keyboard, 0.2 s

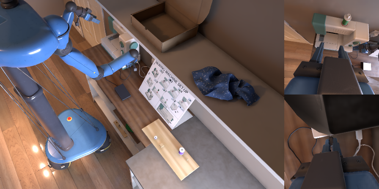R -112 1330 1270, -23 91 35, 83 0 55, 13. L -343 1008 1434, 58 71 39, 55 0 -83, 50. Base. Camera 2168, 0 81 59, 100 0 0

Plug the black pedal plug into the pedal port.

R> a5 w7 x13
